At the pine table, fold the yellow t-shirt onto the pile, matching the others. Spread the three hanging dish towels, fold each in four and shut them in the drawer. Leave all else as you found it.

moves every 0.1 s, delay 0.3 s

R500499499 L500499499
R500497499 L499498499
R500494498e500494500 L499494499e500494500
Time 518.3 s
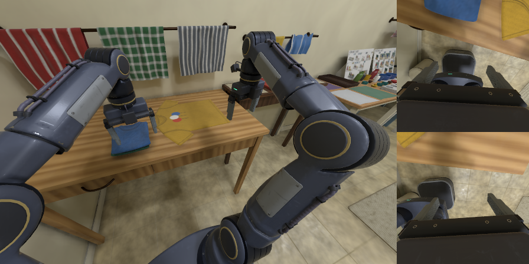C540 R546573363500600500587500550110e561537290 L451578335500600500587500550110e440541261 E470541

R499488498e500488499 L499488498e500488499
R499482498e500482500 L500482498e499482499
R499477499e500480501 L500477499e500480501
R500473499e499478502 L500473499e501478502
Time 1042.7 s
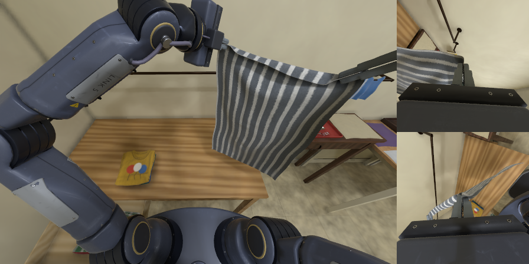C548 R581534320471575559529566430002e580538227 L523528358562533571521405525002e422543287 E500549

R504513500495508499500 L520512518502502498500
R504512499495508499500 L520512517501502498500
R503512500495508498500 L520512516501502499500
R503513500495508498500 L521512516502503499500
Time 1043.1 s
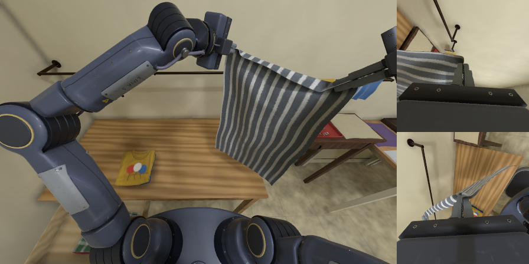C548 R583540321478580556522559423002e579538226 L531533367566530569521405521002e427546296 E500549

R503512500495508499500 L522511515502503498500
R503511499495508499500 L522510514502503498500
R502510499495507499500 L522509512502502498500
R502509499495507499500 L523508511502502499500
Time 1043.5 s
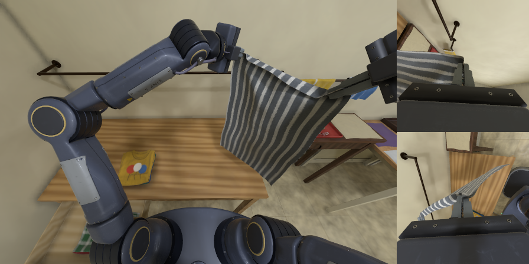C548 R585545321486584552514553417002e578537226 L540539374569527567520404519002e433550304 E500549

R502508499496507499500 L524507511501502499500
R502507499497507500500 L524507511501503498500
R501507499498507500500 L524507510502503498500
R501507499498506500500 L524507509
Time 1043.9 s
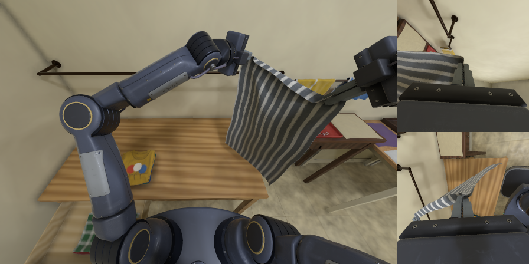C548 R586550322493588547505547412002e577537227 L550543380572524565518403516002e440554311 E500549

R501506499498506500500 L525506508501502499500
R502506499498506500500 L527506508501503498500
R501506500497507500500 L527505508502503498500
R501506499497507500500 L527505508502502499500
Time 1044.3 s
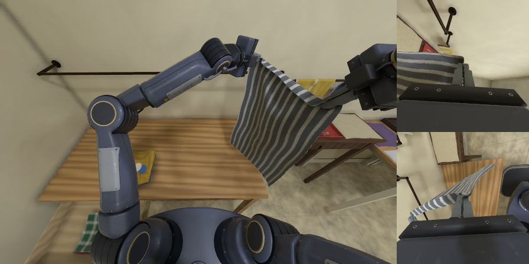C548 R587553322497590544497544410002e576536228 L560546385575522563517403514002e449558317 E500549

R500505499498506500500 L528504507501502499500
R500504499498506500500 L528504506501502498500
R500503499498506500500 L526503504501502498500
R500503498498505500500 L522502504501502499500
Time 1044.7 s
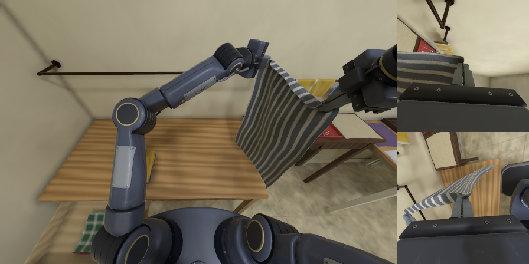C548 R588555322500591541490541409002e576536229 L570549388577520560516402512002e460564321 E500549

R499502498498504500500 L516501502501501499500
R499501498 L511501501
R498500498499501500500 L505499501501500499500
L501499500
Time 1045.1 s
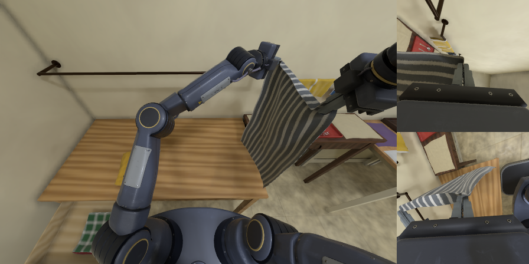C548 R588558323504592539481539410002e575536229 L583551391580519557515402511002e473569322 E500549

hold
R499499498 L498499499
hold
hold
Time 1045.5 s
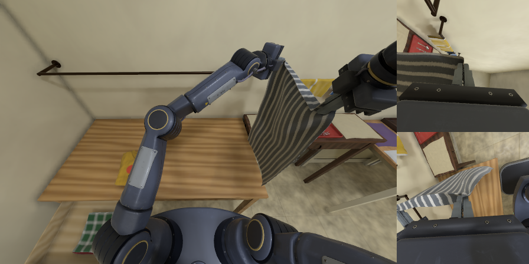C548 R588558323505593537479538410002e575536230 L586552392581518556514402510002e477571322 E500549

hold
hold
hold
hold
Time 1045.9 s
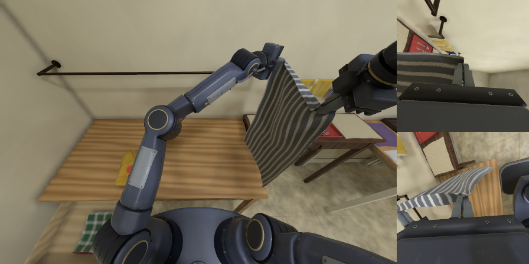C548 R588558323505593537479538410002e575535230 L586552392581518556514402510002e477571322 E500549

hold
hold
hold
hold
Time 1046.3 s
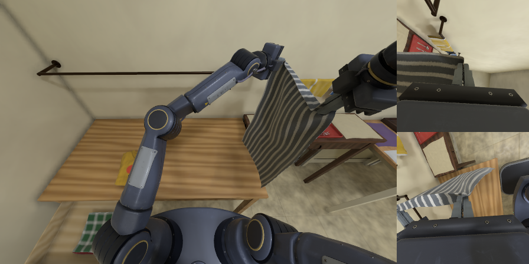C548 R588558323505593537479538410002e575535230 L586552392581518556514402510002e477571322 E500549

hold
hold
hold
hold
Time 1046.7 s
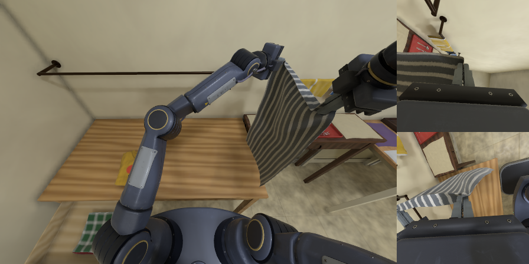C548 R588558323505593537479538410002e575535230 L586552392581518556514402510002e477571322 E500549

hold
hold
hold
hold
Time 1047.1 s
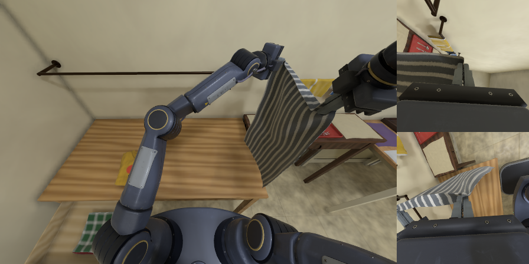C548 R588558323505593537479538410002e575535230 L586552392581518556514402510002e477571322 E500549

hold
hold
hold
hold
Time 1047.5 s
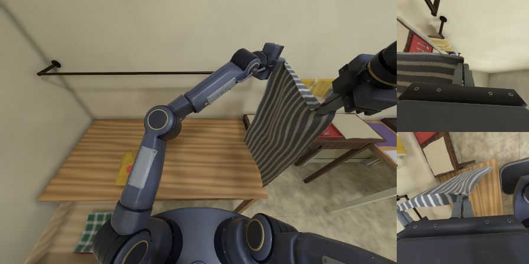C548 R588558323505593537479538410002e575535230 L586552392581518556514402510002e477571322 E500549

hold
hold
hold
hold
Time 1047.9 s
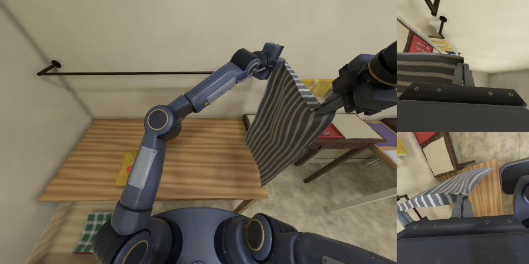C548 R588558323505593537479538410002e575535230 L586552392581518556514402510002e477571322 E500549

hold
hold
hold
hold
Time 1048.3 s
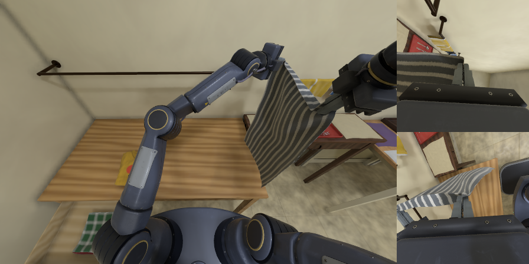C548 R588558323505593537479538410002e575535230 L586552392581518556514402510002e477571322 E500549

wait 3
R496503498 L496502499
R493508498499501500500 L492507499500500500500
R490514498 L488512500
R488517499499500500500 L486516500500501501500
R486520498498500500500 L484518499499501501500
R485521498 L483519499499501501500
R484522498498500500500 L481520499499501501500
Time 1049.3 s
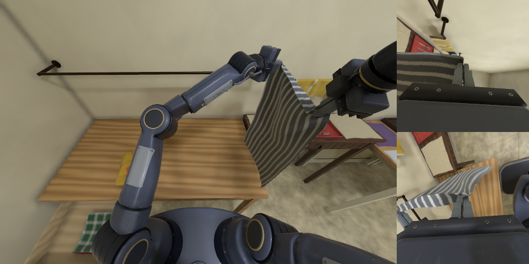C548 R586562323505593537479537410002e575536229 L584555392581518556515402510002e472571323 E500549

R484521498 L482520499499502502500
R483521498499499501500 L481520499499502503500
R483520498499498501500 L481519499499502503500
R482520498 L480519499498502503500
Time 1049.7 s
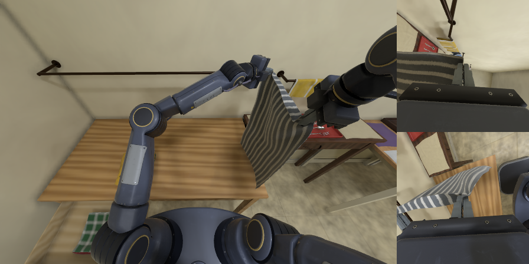C548 R582569323505593535478535409002e574536227 L579562392581520555516402511002e463572326 E500549

R481519498500498500500 L480519499498503504500
R481519498500498500500 L480519499498503504500
R481518498500498501500 L481518499498502504500
R480518498500498501500 L480518499498502504500
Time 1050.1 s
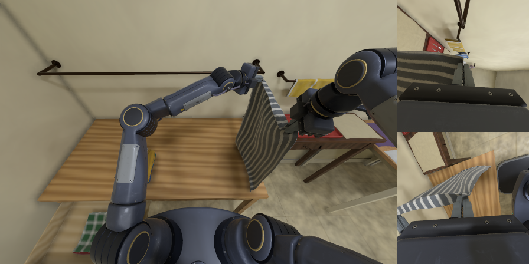C548 R575579323504594534480534408002e574537226 L571571392582524552521403512002e454574328 E500549

R480518498500498501500 L479519499498503505500
R480518498500498501500 L479519499498503505500
R480517498500497501500 L480518498498502504500
R479517498 L479519498498502504500
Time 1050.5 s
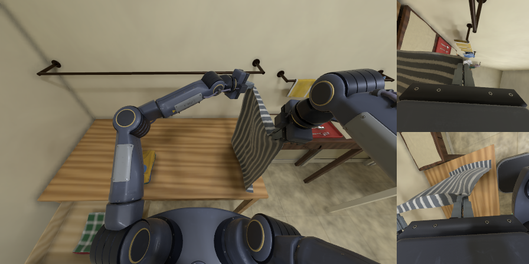C548 R568586323503594534482534408002e574537225 L565578392582530548526404514002e447578329 E500549

R479517498500498500500 L479518498498503504500
R479517498500498500500 L479518499498503505500
R480517498500498501500 L480518499498503505500
R480516498500498501500 L480517498498502504500
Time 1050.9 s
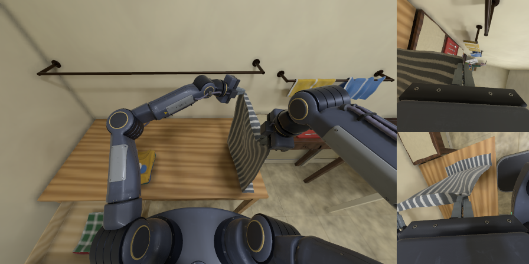C548 R560594323501594534485534407002e575537226 L556587392582537544533407516002e440582330 E500549

R480516498500498501500 L480518498498502504500
R479516498500498500500 L479518499498503504500
R479516499500498500500 L480517499498503504500
R479517498500498501500 L479518499498503504500
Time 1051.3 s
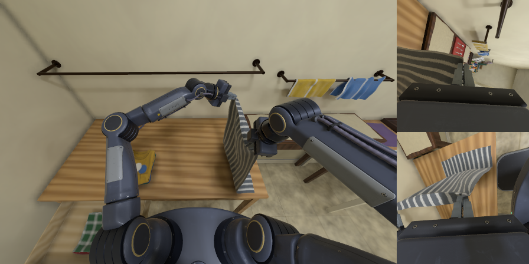C548 R552602322500594534487534407002e576536228 L547595392581543539539410517002e433586330 E500549

R480516498500498501500 L480518499498502505500
R480516498500498501500 L480517499498502505500
R481516499500498500500 L481517498498503504500
R481517498500498500500 L480518498498503504500
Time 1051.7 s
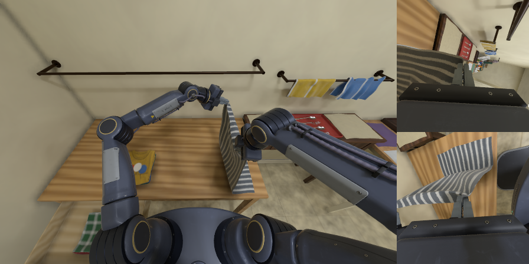C548 R544608322499594535489534407002e578535234 L540601392580548536544412518002e428590330 E500549

R480516499500498501500 L481518499498503504500
R480516498500498501500 L480518499498503505500
R480517499500498501500 L480518499498502505500
R481517499500498500500 L481518499498502504500
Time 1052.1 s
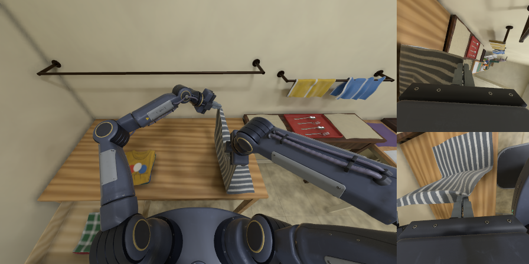C548 R535616322497594535492534406002e581534242 L531610391578554531551416519002e423594329 E500549

R481517498500498500500 L482518498498503504500
R481517498 L481519499499503504500
R481517498500499501500 L481518499499503504500
R482518498 L481519499499502504500
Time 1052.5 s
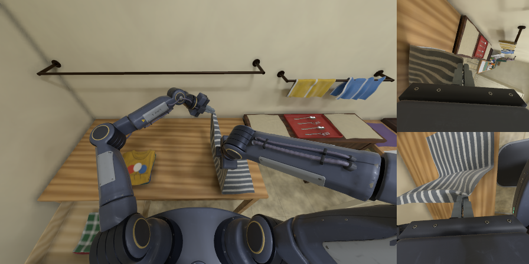C548 R527623322496594534494534406002e583534256 L523618391576560526557420519002e418597328 E500549

R483518499e486501526 L482518499499502503500
R484516498e475495513 L484517498500502503500e492505497
R486513498e470491500 L487514498500503503500e494504497
R488511498e469490495 L488512498
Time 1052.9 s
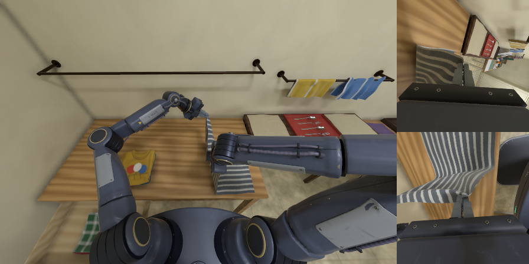C548 R520631322495594534495534406002e583536271 L515626391574564522561423518002e415601327 E500549

R487513499500500501500e465491495 L487514499499502502500
R485514499e461492495 L485516499499502503500
R484516499e458494495 L484517499499502504500
R484517498501500500500e457497496 L483518499500503504500
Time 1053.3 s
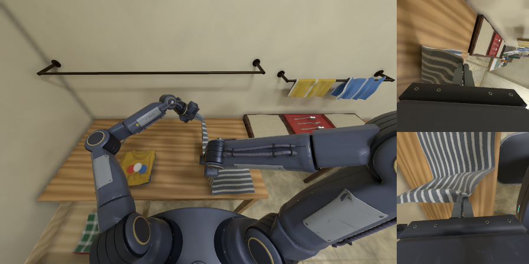C548 R514637321494594534495534406002e572534273 L509632391572567520565426517002e411603325 E500549

R483517498e457499497 L482519499500503503500
R483518499e457501498 L482520499499503503500
R483518499501500501500e458504499 L483520498499502504500
R483518499e461506499 L483519499500502504500
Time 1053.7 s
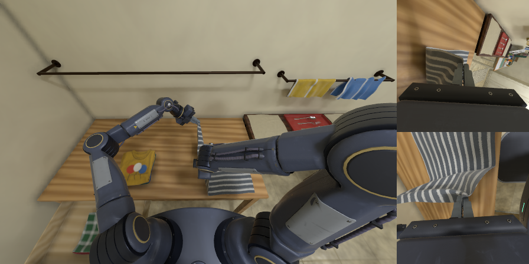C548 R507644321494594534495534406002e555531271 L503639391569570517568429515002e409606324 E500549

R483518498e463508500 L483519498500503504500
R483518498e464509500 L483519499499503503500
R483517499e466510500 L482519499499503503500
R482518499e467512500 L482520499499503504500
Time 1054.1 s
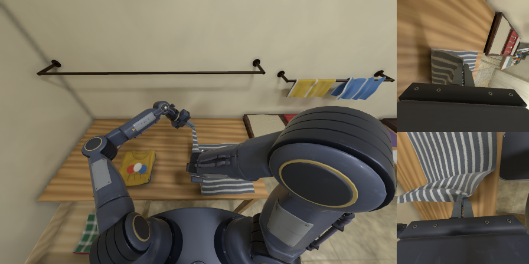C548 R500651321493593535494535406002e538533270 L495648391567573514572432513002e406610323 E500549

R483517498500499501500e469513500 L483519498500502504500
R483517498e470513499 L483519499500502504500
R483517498e471514499 L482518499500503503500
R483518499e472516499 L483519499499503503500
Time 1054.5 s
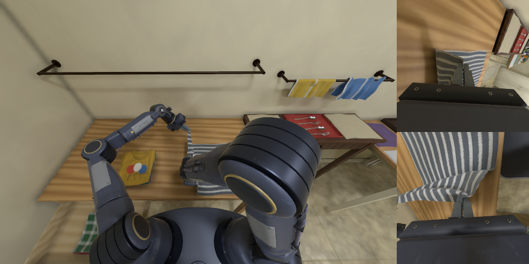C548 R492659321493593535494535407002e523537270 L488656391564576510576435511002e405613321 E500549

R483517499500500501500e474516499 L482518499499503504500
R482516498 L482518499500502504500
R482516498 L482518498500502504500
R482516498501500501500 L482518498500502503500
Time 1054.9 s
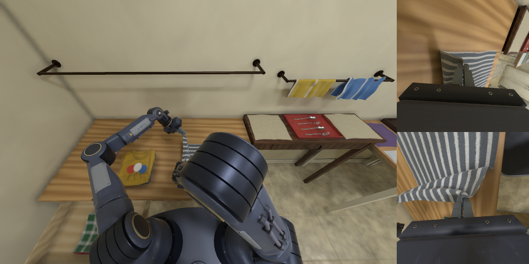C548 R485667321493593535494535406002e511543269 L480664391561579507579439508002e403616320 E500549

R481516499501499501500e478518496 L481518499500503503500
R481516499e480518496 L481517499
R482516499500499502500e482517498 L481517499500502502500
R481515498501499502500e483517498 L481517499500502502500
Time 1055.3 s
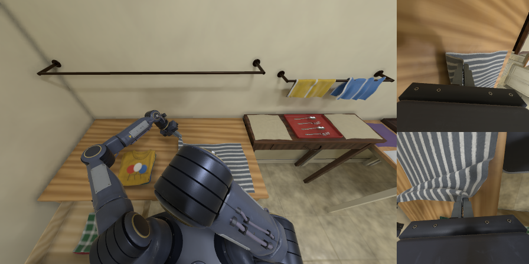C548 R477674321492593536494535407002e501550268 L472672390557582505582443506002e402619319 E500549

R481515499501499502500e483517498 L481517499500502502500
R481515499 L481517499500502502500
R482514499501499501500 L482516499500502502500
R484512498501499501500 L485513499500502502500
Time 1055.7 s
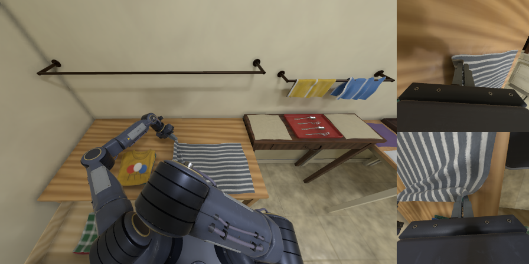C548 R469680321490593536494536407002e493557266 L464680390555583503583445503002e400623317 E500549

R488509498 L488510499
R491506499500499501500e493509499 L491507499500501501500
R495503499e496506499 L495504499
Re498503500
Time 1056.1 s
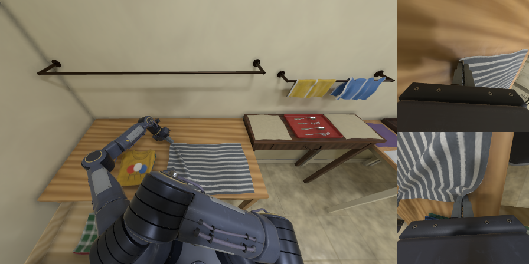C548 R462687320488592537495537407002e487564265 L457687390554584501584446501002e400626316 E500549

R501500499
hold
hold
hold
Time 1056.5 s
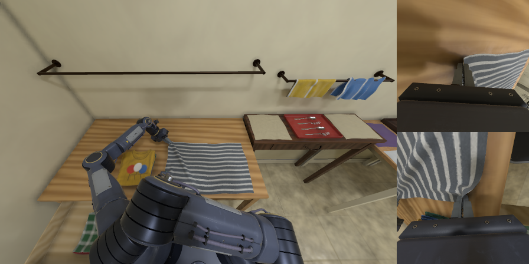C548 R459688320487592537495537407002e485567264 L454689390553585500585447500002e400627316 E500549

hold
L502499500
R502499500
L502499499
R501499499
hold
